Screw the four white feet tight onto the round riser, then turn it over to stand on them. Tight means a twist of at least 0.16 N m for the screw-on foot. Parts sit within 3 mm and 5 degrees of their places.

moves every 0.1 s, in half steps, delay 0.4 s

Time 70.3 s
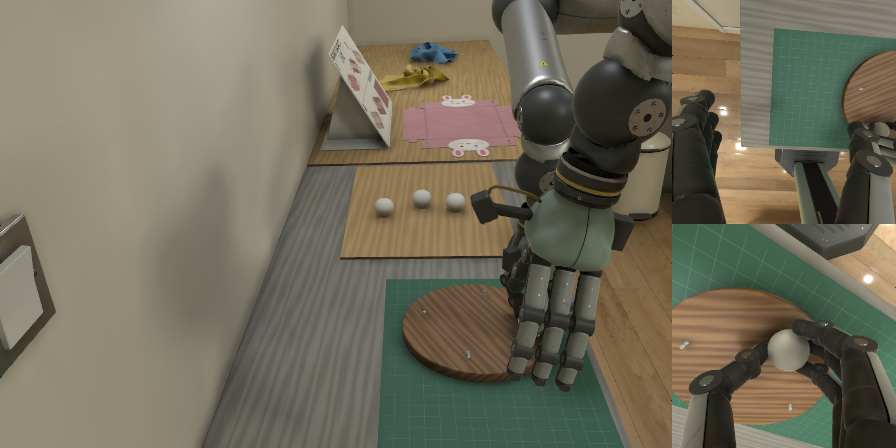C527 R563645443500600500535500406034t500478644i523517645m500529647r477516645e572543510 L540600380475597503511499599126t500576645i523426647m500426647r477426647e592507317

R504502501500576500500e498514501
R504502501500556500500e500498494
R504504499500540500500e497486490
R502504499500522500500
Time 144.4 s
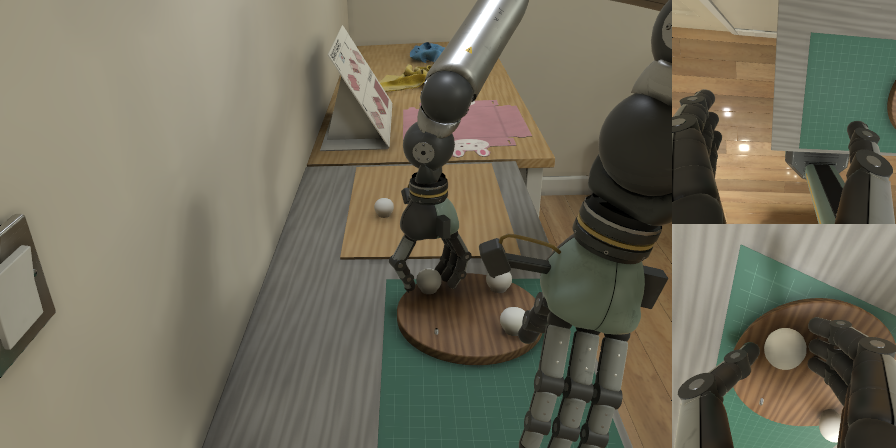C527 R529644474500600500589500545049t500466645i523532646m500533646r477532646e576525513 L538601358475597503511499599126t500576645i523426647m500426647r477426647e605518303

R502498501500386500500e498500494
R505500503501386502500e498500494
R504498501501400502500
R502498501500440500500
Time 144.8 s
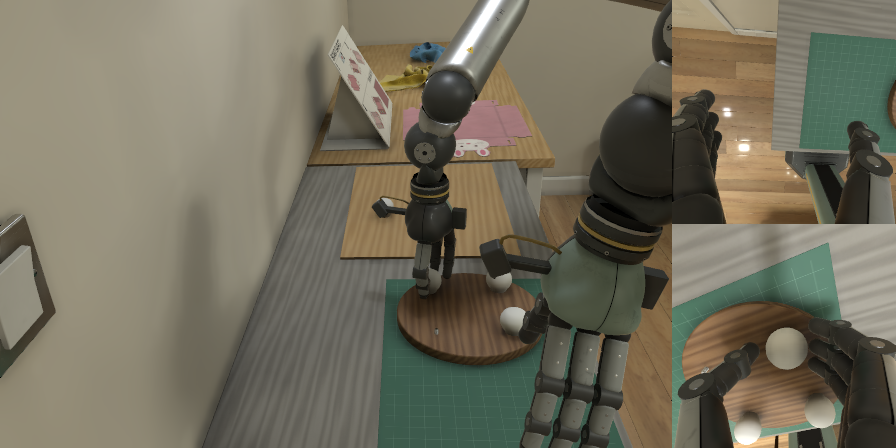C527 R529644473500600500537500593049t500466645i523532646m500533646r477532646e576525513 L538601358475597503511499599126t500576645i523426647m500426647r477426647e605518303

R502498501500478500500
hold
hold
Rt500502500i500499500m500498500r500498500e499508504
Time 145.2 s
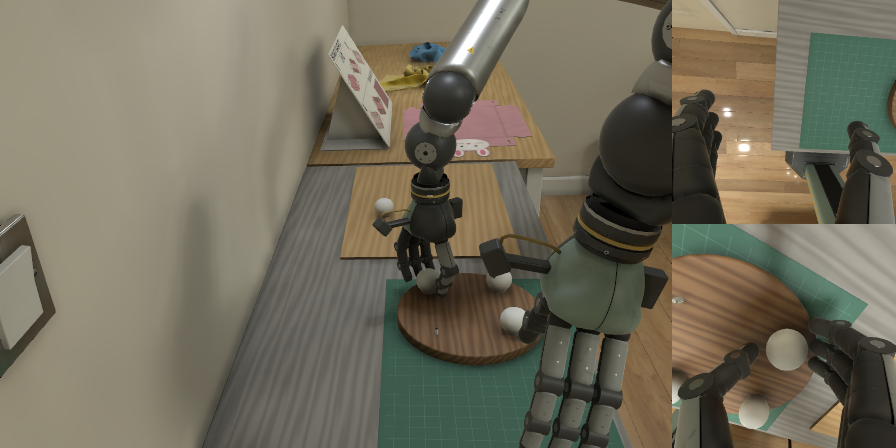C527 R530644473500600500452500588049t500466645i523532646m500533646r477532646e576524513 L538601358475597503511499599126t500576645i523426647m500426647r477426647e605518303

R502498501501502502500t500505500i500495500m500495500r500495500
R502498501501504502500t500509500i500492500m500491500r500491500e499514509
Rt500504500i500491500m500495500r500495500e497520509
R502498501500504500500t500505500i500496501m500501500r500495500
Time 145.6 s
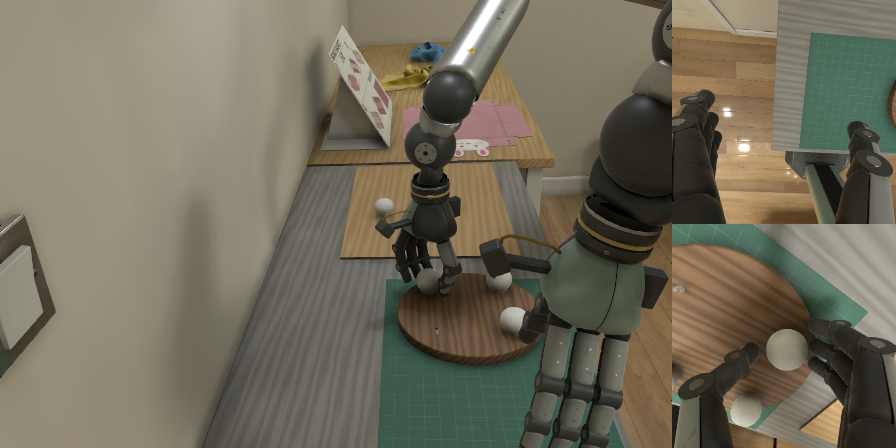C527 R530644473500600500449500586049t500466645i523532646m500533646r477532646e576524512 L538601358475597503511499599126t500576645i523426647m500426647r477426647e605518303

R502498499500508500500t500504500i500496500r500497500e498518507
R500498500500524500500t500509498m500494498r500496499e498526513
R501500502500548500500t500518494i500492498m500487497r500492498
R499500502498580501500t500524490i500489496m500483496r500488496
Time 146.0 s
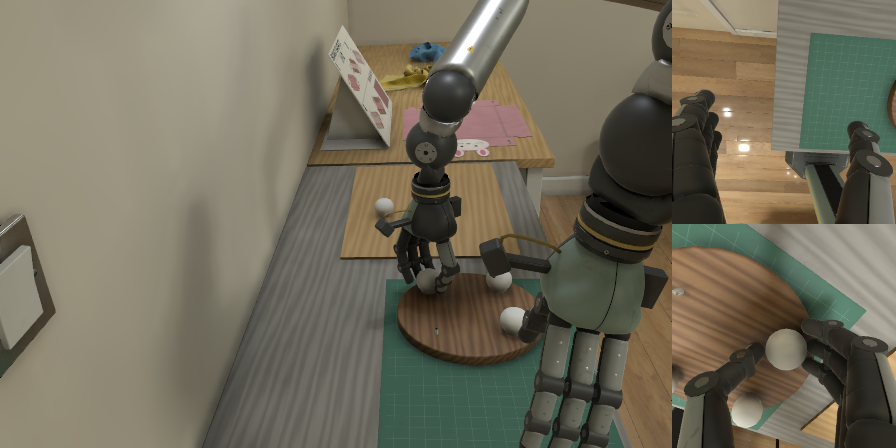C527 R529644474500600500451500587040t500472645i523525646m500530647r477525646e576526514 L538601358475597503511499599126t500576645i523426647m500426647r477426647e605518303

R497500503498606501500t500521491i500492497r500491497
R495498506498618499500t500519493i500495499m500482497r500491498
R498498507498620499500t500517494i500498500m500483497r500493499
R500498506498620501500t500516495
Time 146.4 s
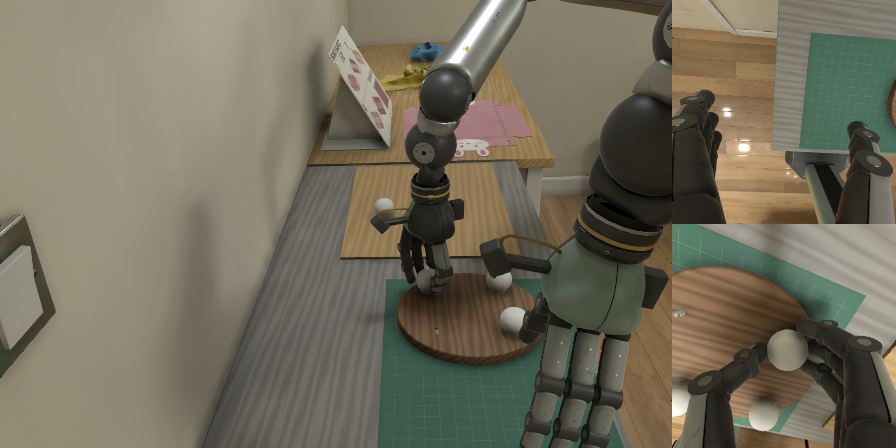C527 R529644473500600500476500597036t500477644i523519645m500530646r477520646e576530517 L538601358475597503511499599126t500576645i523426647m500426647r477426647e605518303

R500500506500620500500t500515495i500499500m500484497r500495499e499522504
R502500506499620498500t500513496i500500501m500486497r500496499
R502500506498618499500t500511497i500501501m500488498r500497499
R502500506498618501500t500510497i500501500r500498499
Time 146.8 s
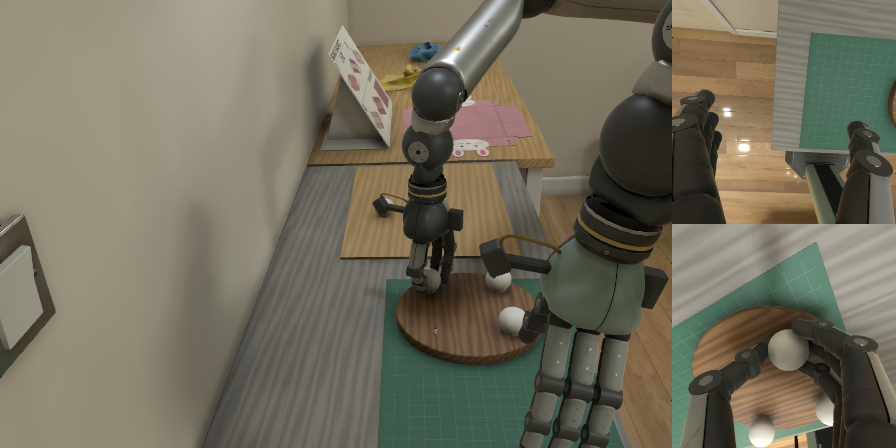C527 R528644474500600500558500581035t500477644i523516645m500530647r477519646e576537521 L538601358475597503511499599126t500576645i523426647m500426647r477426647e605518303

R504500505498618501500t500509497i500501500m500489498e501526510
R506500505498618501500t500507498i500501500m500490498r500498499e501508504 Le497498503
R506500505500614500500i500501500m500489498
R506498505500614500500i500501500e501510502 Le495498504
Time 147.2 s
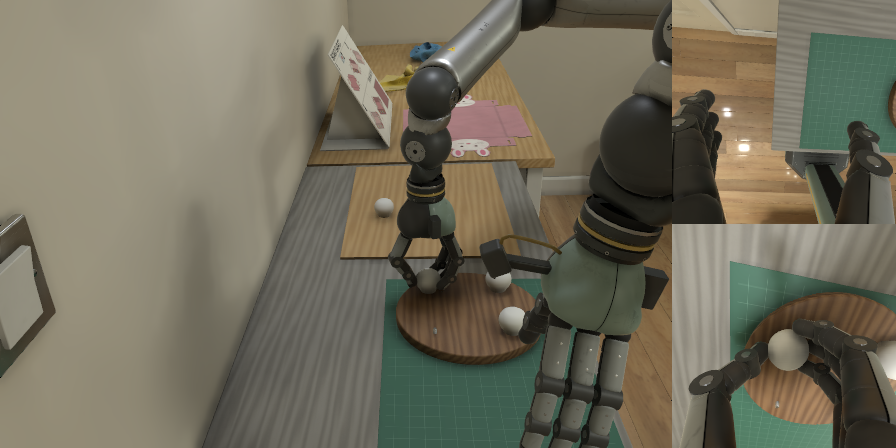C527 R528644474500600500599500516035t500477644i523517645m500530647r477519646e576543523 L538601358475597503511499599126t500576645i523426647m500426647r477426647e605518303

R506498505498612501500e501502502 Le495500504
R507500502498614501500e498498501
R507498502498612499500t500508498i500499500m500488498e498504501
R506498500498614499500e499502498
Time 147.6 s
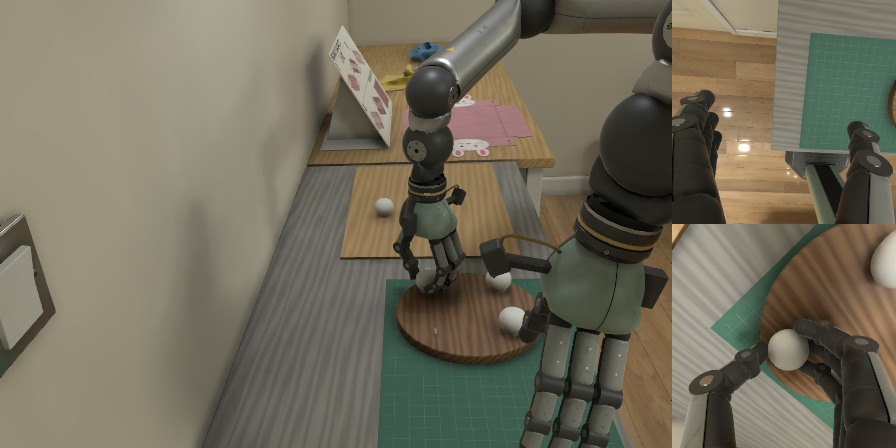C527 R529644475500600500568501427036t500477644i523518645m500530647r477520646e577546525 L538601358475597503511499599126t500576645i523426647m500426647r477426647e605518303

R506500498498614501500e498498499
R504498499498612501500e499498496 Le496502501
R504498499498612499500e497498497
R503500497498614499500e496500495
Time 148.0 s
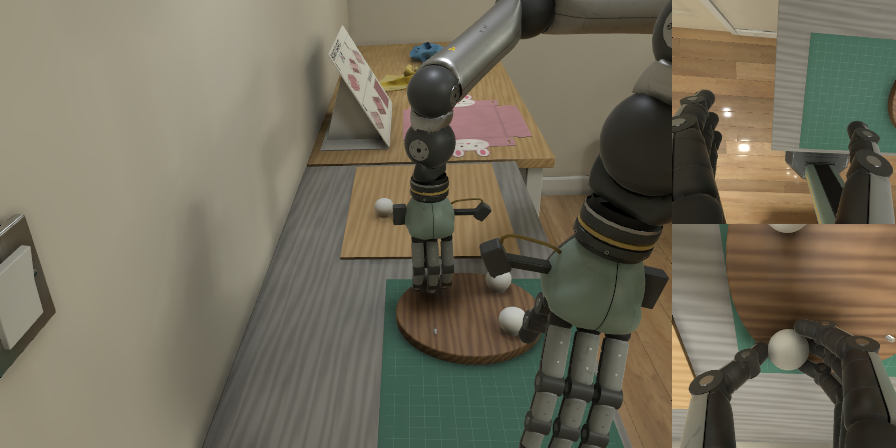C527 R529644475500600500490500401036t500477644i523519645m500530647r477520646e577546526 L538601358475597503511499599126t500576645i523426647m500426647r477426647e605518303

R503498497498616501500e498496492 Le495500504
R501498498500614500500t500507498m500489498
R501498498500616500500r500499500e496518495
R501498498498596501500i500501500
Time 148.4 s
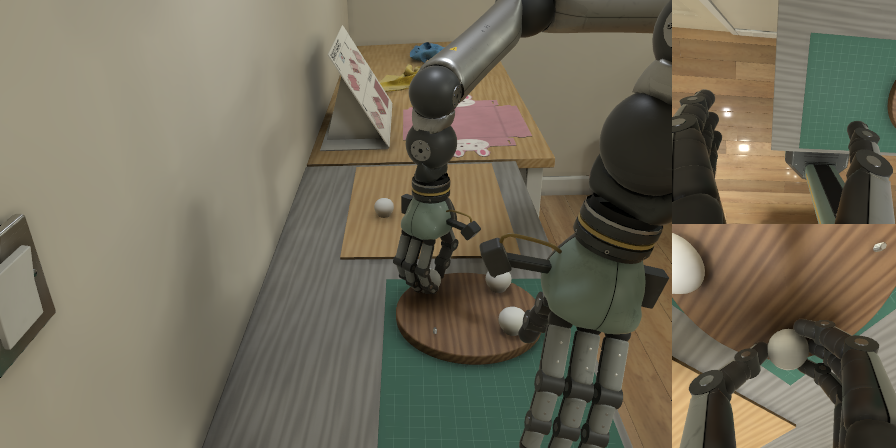C527 R530644475500600500419500442036t500477644i523518646m500530647r477520646e577546525 L538601358475597503511499599126t500576645i523426647m500426647r477426647e605518303

R502498499498552501500t500506498
Rm500490498
hold
R502500501t500507498
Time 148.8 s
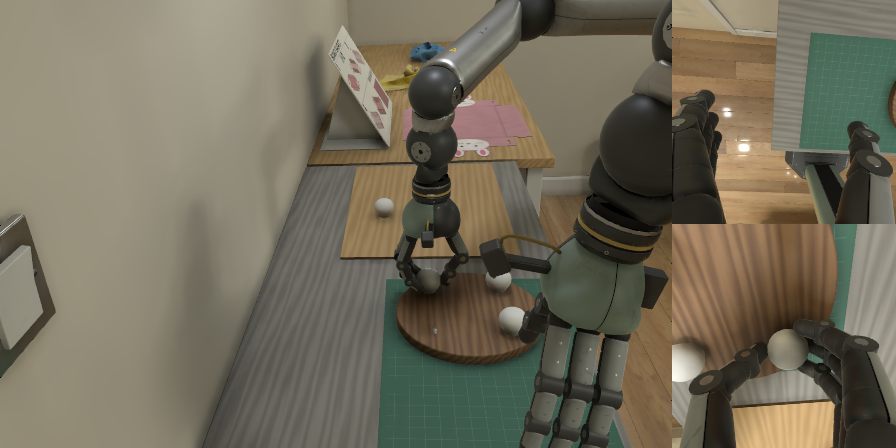C527 R530644474500600500402500522036t500476645i523518645m500530648r477520646e577547525 L538601358475597503511499599126t500576645i523426647m500426647r477426647e605518303

hold
Rt500504499m500492498r500499500
R502498501500502500500t500501500m500497500r500499500
Rt500499500m500501500r500501500
Ri500501500
R502500501500496500500t500499500i500502500m500501500r500501500
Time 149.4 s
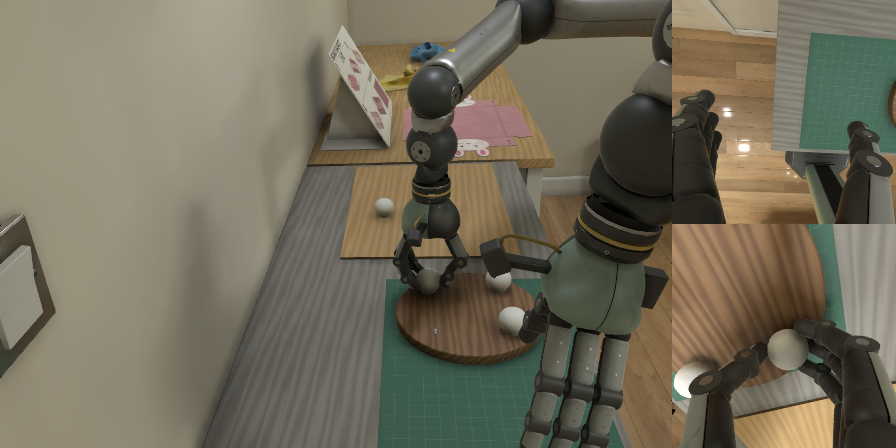C527 R530644474500600500406500534036t500476644i523519646m500530648r477520646e577548525 L538601358475597503511499599126t500576645i523426647m500426647r477426647e605518303

R502500501501478502500t500499500i500502500m500501500r500502500
R501498502501454502500t500497500i500503500m500503500r500504500
R501498502500422500500t500493500i500509500m500506499r500510500e496472489
R501498504500396500500t500490500i500510501m500505499r500511500e495454485
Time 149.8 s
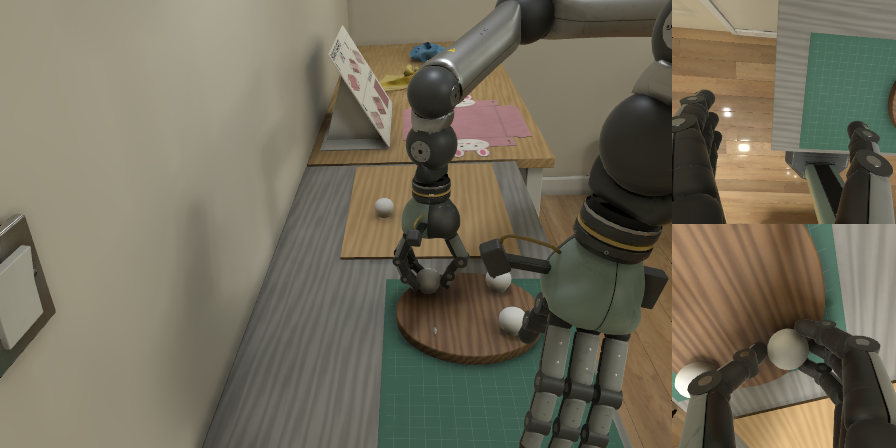C527 R530644474500600500406500535039t500475645i523519646m500532648r477521646e577548525 L538601358475597503511499599126t500576645i523426647m500426647r477426647e605518303

R499496504501386502500t500492500i500509501m500502499r500508500
R499498504502386501500t500496500m500499499
R499500504502386499500t500499500m500497500
R499498502500380500500m500497500
